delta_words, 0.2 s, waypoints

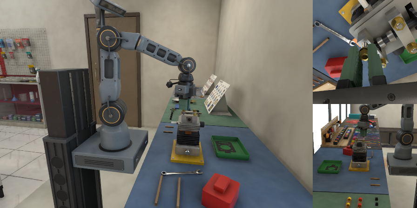R 131 207 766, 0 100 -1, 61 1 79, 12. Base. Camera 456, 0 25 97, 100 -1 0

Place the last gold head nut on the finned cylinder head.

R down 11 tipaway 0 close 12 B500500500
